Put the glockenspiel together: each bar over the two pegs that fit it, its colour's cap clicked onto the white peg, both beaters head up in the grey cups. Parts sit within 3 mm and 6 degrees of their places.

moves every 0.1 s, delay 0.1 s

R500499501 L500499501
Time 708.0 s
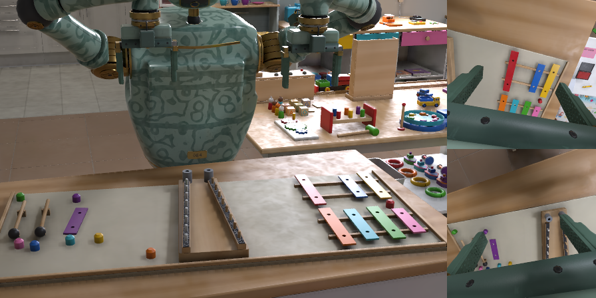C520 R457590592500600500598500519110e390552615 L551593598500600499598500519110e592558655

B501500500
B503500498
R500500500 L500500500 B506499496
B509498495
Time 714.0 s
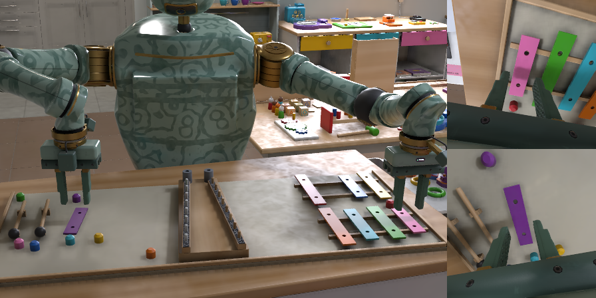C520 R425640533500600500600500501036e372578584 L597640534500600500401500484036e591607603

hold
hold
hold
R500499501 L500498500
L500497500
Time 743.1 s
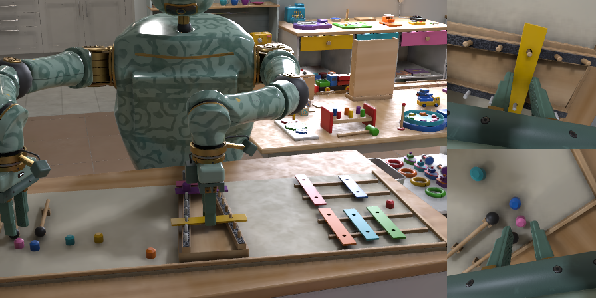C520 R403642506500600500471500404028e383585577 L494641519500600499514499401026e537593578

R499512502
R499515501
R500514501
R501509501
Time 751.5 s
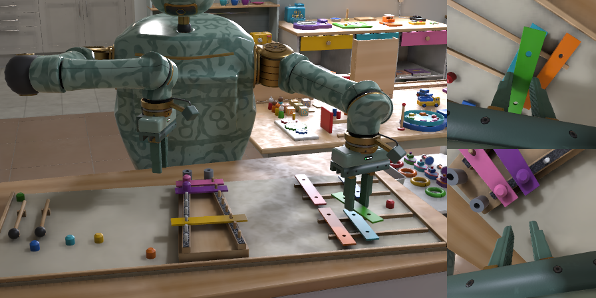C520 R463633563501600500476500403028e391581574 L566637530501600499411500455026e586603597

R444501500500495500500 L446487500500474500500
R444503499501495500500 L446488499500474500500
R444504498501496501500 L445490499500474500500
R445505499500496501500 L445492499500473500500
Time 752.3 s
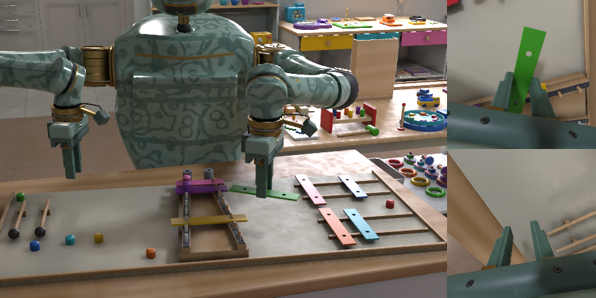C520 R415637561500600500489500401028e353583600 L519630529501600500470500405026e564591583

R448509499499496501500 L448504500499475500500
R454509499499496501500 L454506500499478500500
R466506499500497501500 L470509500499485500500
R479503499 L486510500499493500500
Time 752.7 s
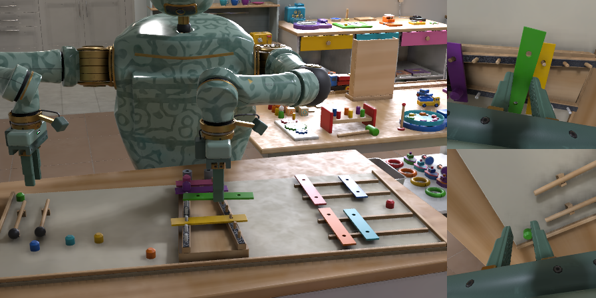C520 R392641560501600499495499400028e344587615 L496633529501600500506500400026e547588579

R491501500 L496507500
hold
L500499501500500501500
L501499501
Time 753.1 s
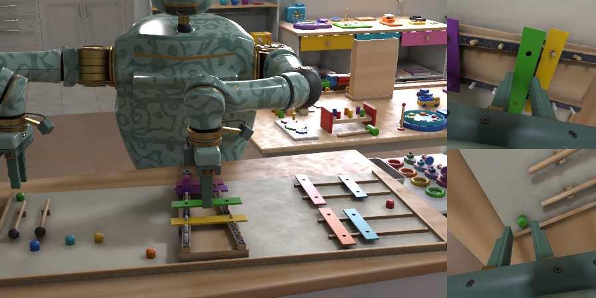C520 R387642560500600500496500400028e342588618 L492636529501600499513499401026e544589578

hold
hold
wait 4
L501501501
L501503501
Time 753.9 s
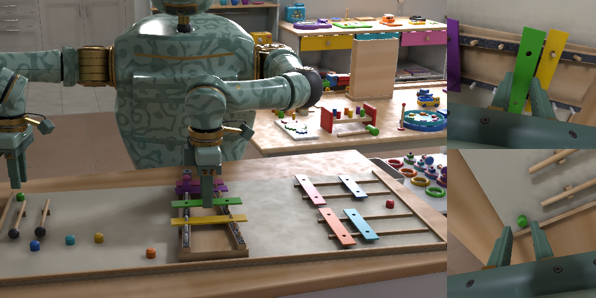C520 R387642560500600500496500400028e342588617 L493636529500600499513499401026e545589578

L500505501
L500505501
L500506501
L500506501
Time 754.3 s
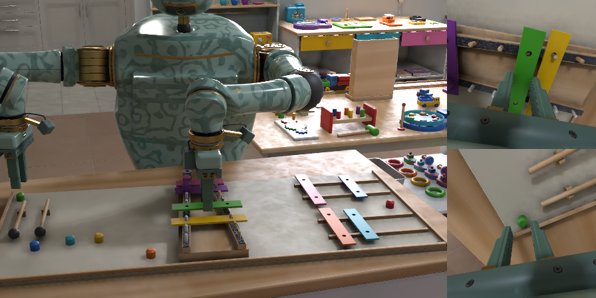C520 R387642560500600500496500400028e342588617 L493638529500600499513499401026e545590578

L500504501
hold
hold
hold
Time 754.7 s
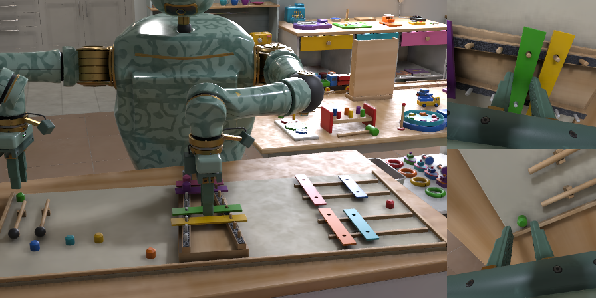C520 R387642560500600500496500400028e342588617 L493640529500600499513499401026e545592578

R500503500500499500500 L500499500500499500510
R499508500 L500499500500499500507
R499513500 L500499501
R500516500
R500514500
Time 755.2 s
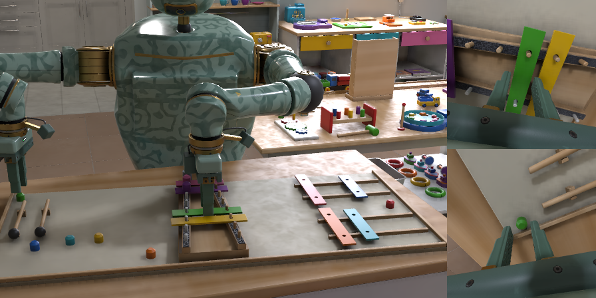C520 R386645559500600500497500400028e342589617 L493640529500600499514499401033e545591578

R500509500
R500504501499500499500
hold
R500499501500500500500
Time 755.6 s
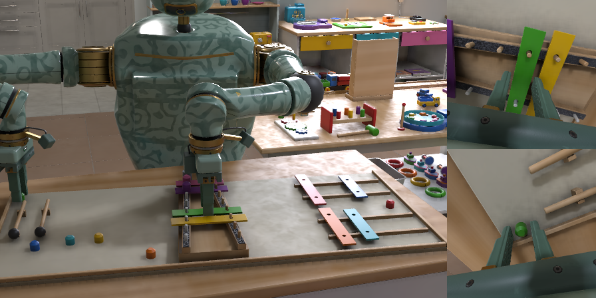C520 R386650559500600499497499400028e342590617 L493640529500600499514499401033e545591578

R500499500500500500472
hold
hold
hold
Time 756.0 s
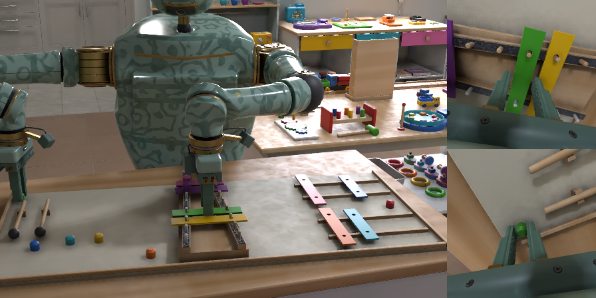C520 R386650559500600499497499400017e342590618 L493640529500600499514499401033e545591578

hold
hold
R500493501 L500493500
R502485500 L502487501500501500500
R514480496 L510482507500506500500
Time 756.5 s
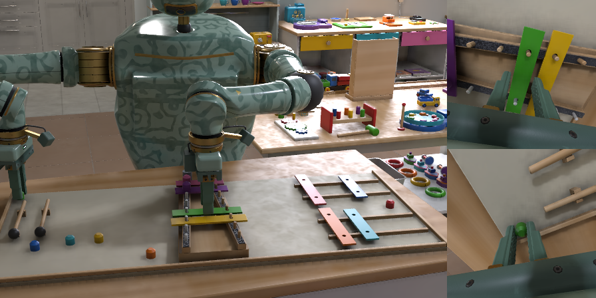C520 R386648559501600499497499400017e342590618 L493638529500600499513499401033e545591578

R527479492501500501500 L521481512500511500500
R540482487 L534486518500517500500
R548487484e524488461 L542493523501522500500
R551490483e528487461 L546496525501524500500
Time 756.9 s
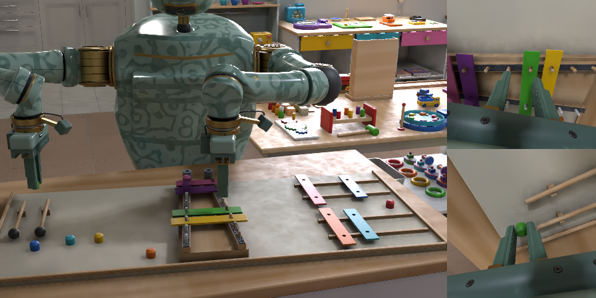C520 R400640555500600500497500400017e347586608 L503631535500600499493499400033e555588580

R550490482 L547498526501524500503
R550490482 L546499526501524500500
R551491483 L546502526501524500500
R551492483 L546503526501523500500
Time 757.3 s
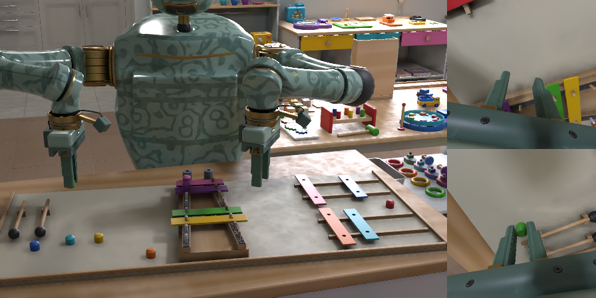C520 R422636547499600500497500400017e361582592 L523631546500600499459499409036e576591589

R551493482 L547504526501524499500
R551494482 L546505526500524500500
R551495482 L546506526500524500500
R551496482 L546507526501524500500
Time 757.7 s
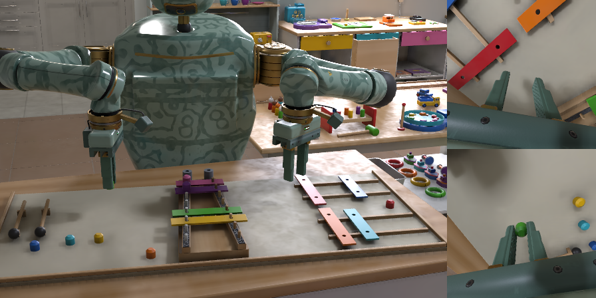C520 R445633540499600500497500400017e380579579 L542633557500600498430499429036e592595603

R551497482 L546508526501523499500
R551498481 L546509526500523500500
R551499481 L545510526500523500500
R549502482 L542509524500522500500
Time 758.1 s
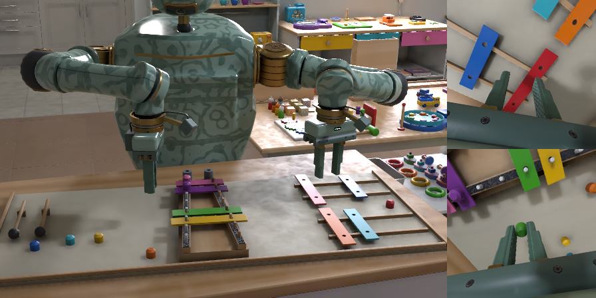C520 R467632532499600500497500400017e403578572 L562637568500600499410499457036e605600621

R543505484 L537508521500520499500
R528508489 L527506516500514499500
R513510494 L516504510501508500500
R502507497499500499500 L506501504501504500500
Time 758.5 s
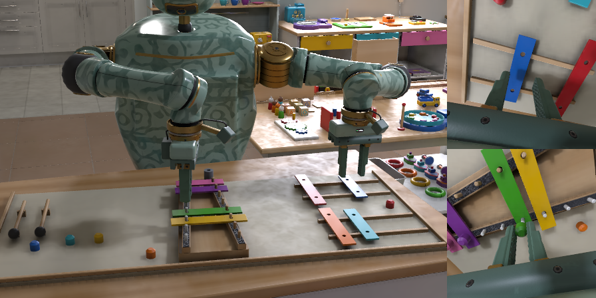C520 R483635527499600500497500400017e425580571 L576640576500600499402500481036e611599637

R499502499 L501500501
hold
hold
R499501501
R498503501500500501500
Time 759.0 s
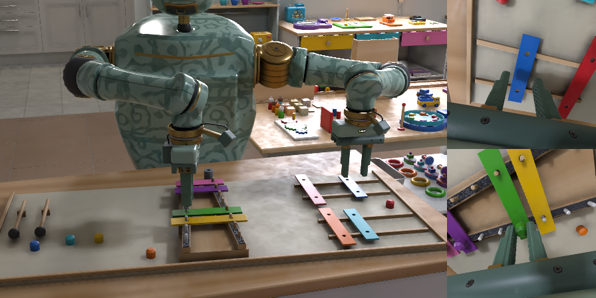C520 R483636526500600499497499400017e426582571 L577640577500600499401500484036e611599639

R498504501
R499505501
R499508500
R500510500
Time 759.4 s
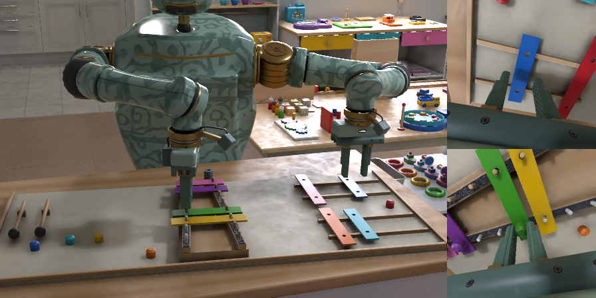C520 R483638527499600499497499400017e425582571 L577640577500600499401500483036e611599639

R500512501
R500512501
R500513500
R500512500
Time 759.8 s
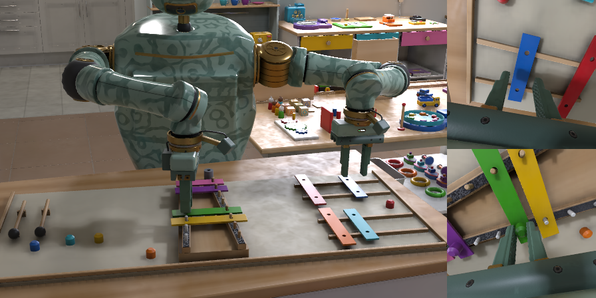C520 R483640527500600498497498400017e425584571 L576640577500600499401500483036e611599639

R500508500
R500503500
R500502501
hold
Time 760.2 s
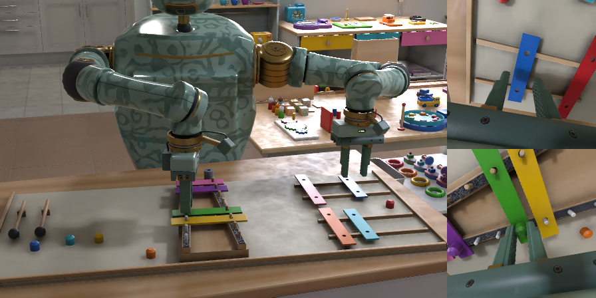C520 R483640527499600499497499400017e425584571 L577641577500600499401500483036e611599639

hold
R500500500
hold
hold
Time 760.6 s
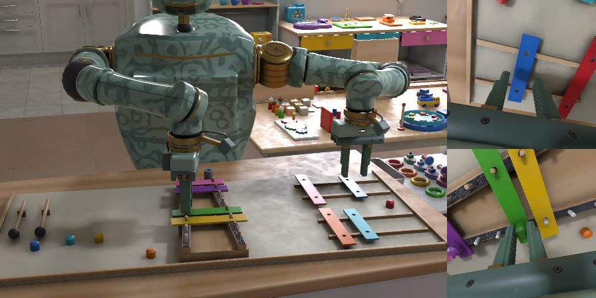C520 R483640526499600499497499400017e425584571 L577640577500600499401500483036e611599639

hold
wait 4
R500500500500500500510 L500507501
R500500500500500500508 L499514502499501500500
L499517502
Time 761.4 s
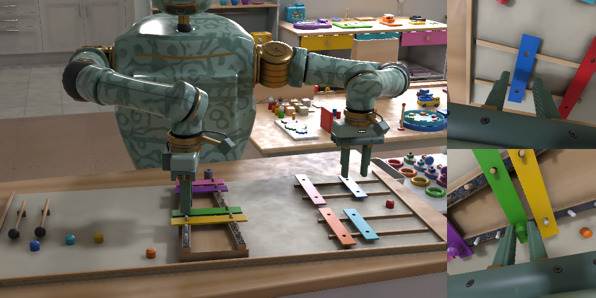C520 R483640526499600499497499400027e425584571 L577642577500600499401500484036e611599639

L500515501
L500509501
hold
hold
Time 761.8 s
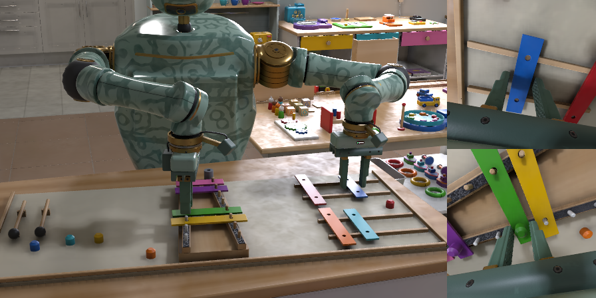C520 R483640526499600499497499400025e425584571 L576648577500600499401500484036e611601641

L500499500500500500478
hold
hold
hold
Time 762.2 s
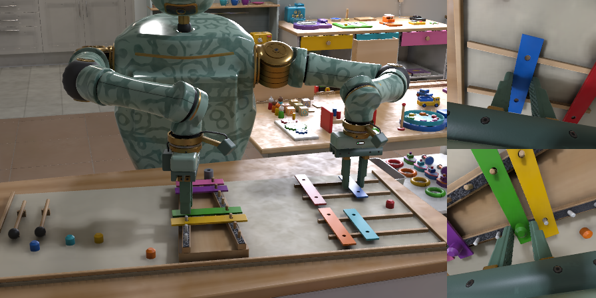C520 R483640526499600499497499400025e425584571 L576648577500600499401500484026e611601641

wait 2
R500494501 L500493501
R498489501 L497486500500498500500
R487485498 L483482495500491500500
R474484493 L467482490501484500500
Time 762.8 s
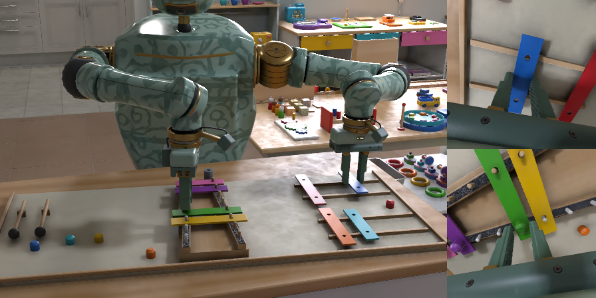C520 R482637526499600499497499400025e425582571 L575644577500600498402500481026e611600640

R462488489501500500500 L455483485501479500500
R454494487501500500503 L451485483500476500500
R450498486 L449486483500474500500
R450501486 L448487484500474500500
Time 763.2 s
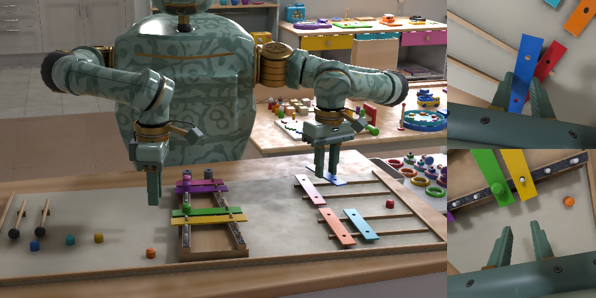C520 R465633521499600500497500400028e414579571 L556637570500600499413500451026e606601624

R450503486 L448488484500474500500
R451504486 L449489484500473500500
R451506486 L449490484500473500500
R451508486500500500500 L448491484499474500500
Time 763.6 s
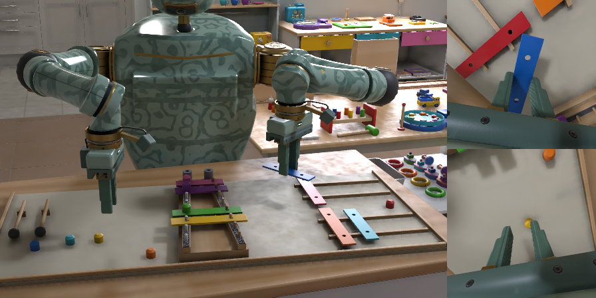C520 R443634514499600500497500400028e401579572 L534632563501600500439501421026e594595604

R451508486 L448494483499474500500
R451509487 L448498483499473501500
R455510487 L448502483499473501500
R461510488499500500500 L448504483499473501500
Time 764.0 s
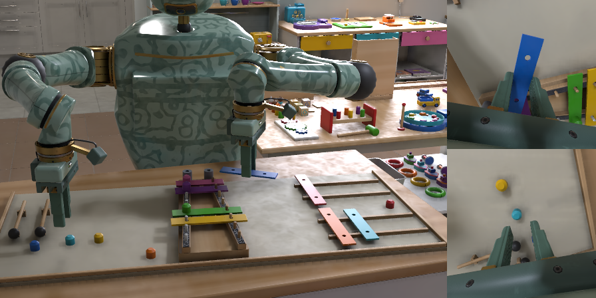C520 R422639508500600500497500400028e392582574 L512631555501600500474500403026e577587590

R471508492 L451505484499475501500
R482504496 L457506486499478501500
R492501498 L472508491498485501500e473505491
L486510496499492501500
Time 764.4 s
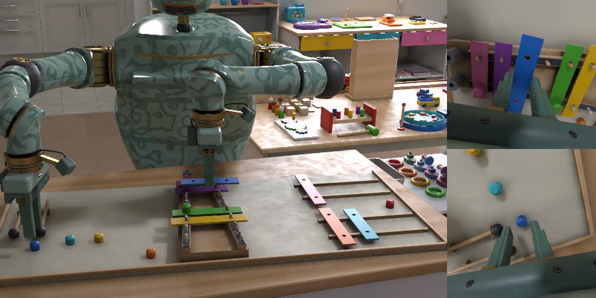C520 R411642504500600500497500400028e389584574 L492633548501600500509499400026e557584581

L496508499
hold
hold
hold
L500501500
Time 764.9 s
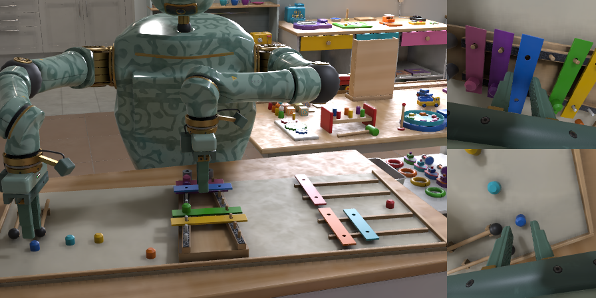C520 R411642504500600499497499400028e389584574 L490636547500600499513499401026e554587580

L500503501
L501505501
L501505501
L500506501
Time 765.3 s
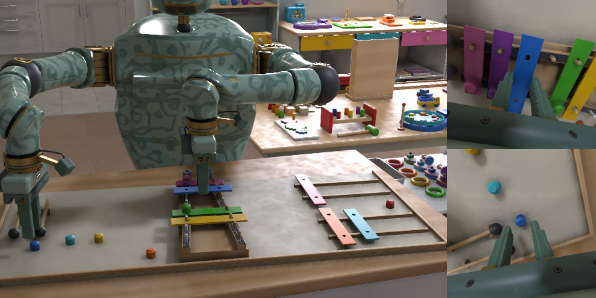C520 R411642504499600499497499400028e389584574 L490637547500600499513499401026e554588580

L500506501
L500504501
hold
hold
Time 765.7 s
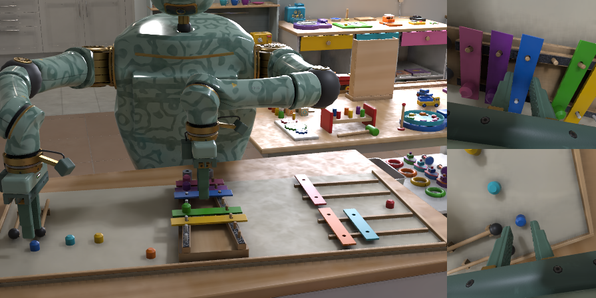C520 R411642504499600499497499400028e390584574 L490640547500600499513499401026e555589580

hold
R501502501 L500499500500500500510
R501506502 L500499500500500500507
R500512501
R500516501
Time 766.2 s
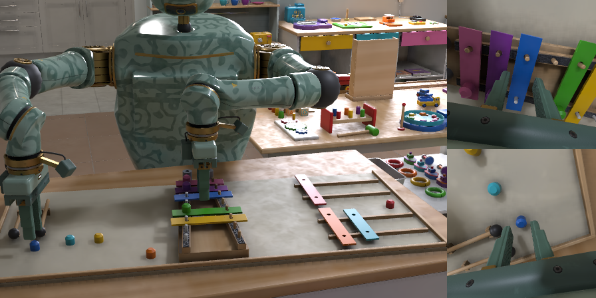C520 R411643505499600499497499400028e389585574 L490640547500600499513499401033e554589580

R500514501
R500509501
R500503501499500500500
hold
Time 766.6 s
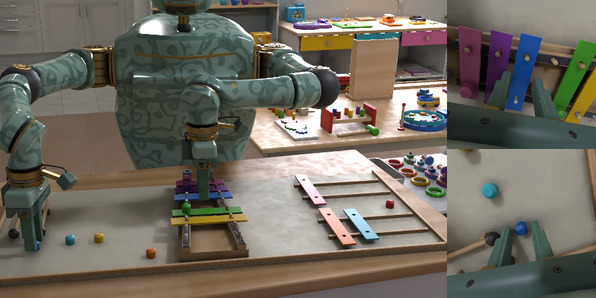C520 R411649505499600500497500400028e389588574 L490640547500600499513499401033e554589580

R500499500
R500499500500500500472
hold
hold
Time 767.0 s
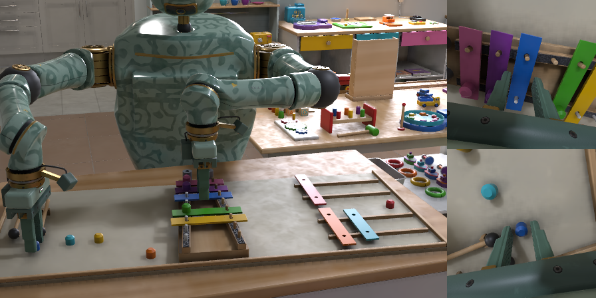C520 R411649505499600499497499400020e389588574 L490640547500600499513499401033e554589580

hold
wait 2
R500492501 L500492501
R502485502 L502485500500501500500
R514479509 L516481497500508500500
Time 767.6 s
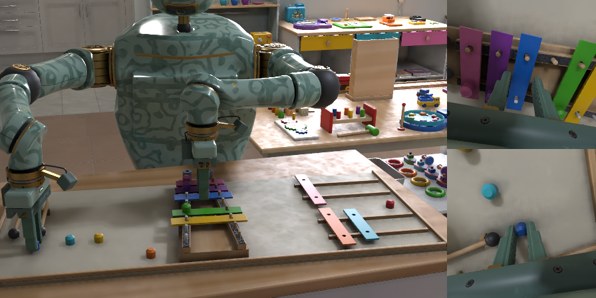C520 R411648505499600499497499400017e388588574 L490639547500600499513499401033e554589580

R527477517501500500500 L531482494500517500500
R539479522 L544487491501524500500
R546484526 L552493489501528500503
R548487528e506494498 L555497488500529500500
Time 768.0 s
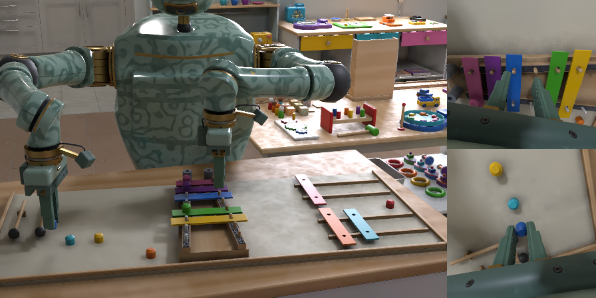C520 R421639511499600499497499400017e387582575 L502632545500600500490500400033e562587583

R548488528501500500500e510496497 L556500488500530500500
R548490528 L555503488500530499500
R549491528 L555506488500530499500
R549492528 L554507488500530500500
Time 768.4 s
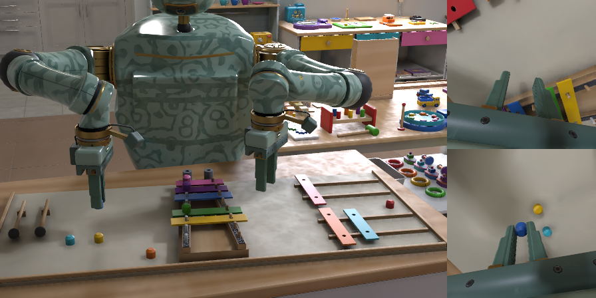C520 R442635522499600500497500400017e391579574 L526631539500600500448500415036e576593589

R549494528 L554509488500530500500
R549496528 L554510488499529500500e513522511
R548498528 L553511489499529500500
R546501526 L550512489499528500500
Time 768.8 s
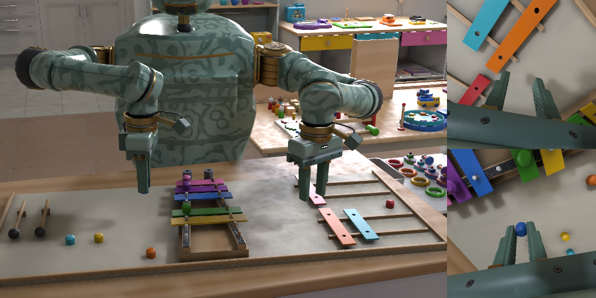C520 R464632535499600500497500400017e401578572 L550635534500600500416500445036e583601595

R541504524499499500500 L545512490500526500500
R527508516 L533510493500519499500
R514510508 L520506496499512499500
R504507503 L508502498
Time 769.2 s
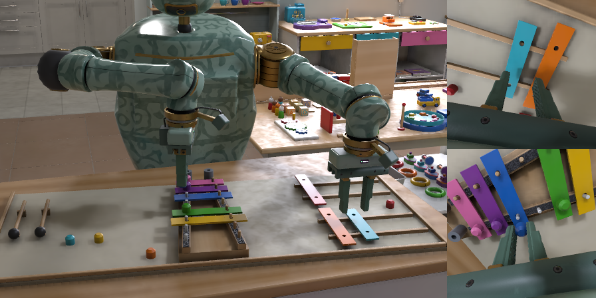C520 R480634544499600499498499400017e413579571 L569640530500600500402500479036e585608597

R500502501
hold
L499499500500500500500
hold
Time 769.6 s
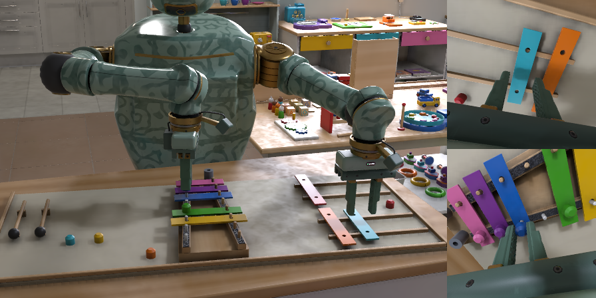C520 R482636545499600499498499400017e414580571 L571641529500600499401500483036e585609597

hold
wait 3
L499499500
hold
hold
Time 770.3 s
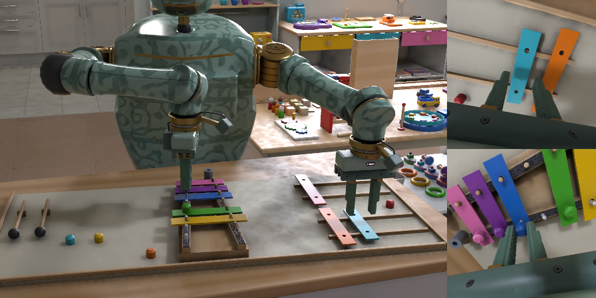C520 R482636545499600499498499400017e414580571 L571640529500600499401500483036e584608597

hold
R500501500500501499500
R501503500
R501504500
R500505500
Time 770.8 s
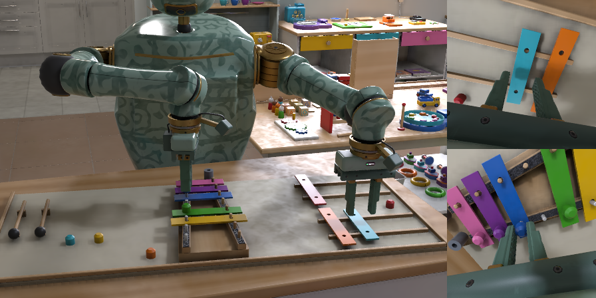C520 R482637545500600499497499400017e413581571 L571640529500600499401500483036e584608597

R500507501
R499510501
R500514500
R500513500
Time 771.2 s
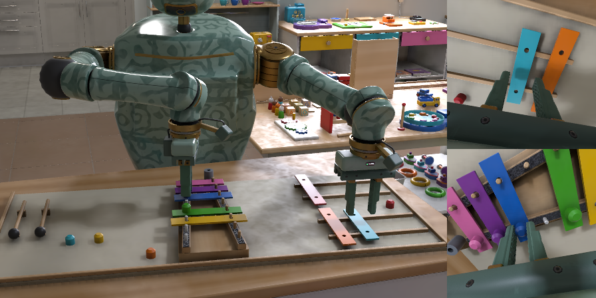C520 R482640545500600499497499400017e413582570 L571640529500600499401500483036e584608597

R500513500
R500512500
R500507500
R500503500
